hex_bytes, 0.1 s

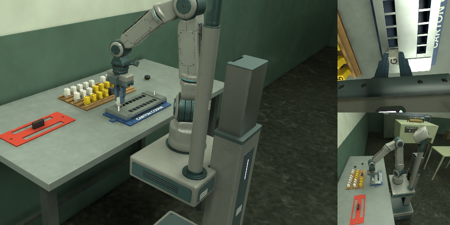R -164 656 1485, 0 100 0, 81 0 -59, 19. Base. Camera 723, 3 43 90, 100 -7 0

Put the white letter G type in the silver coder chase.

8057FD825800800800EB4800800800
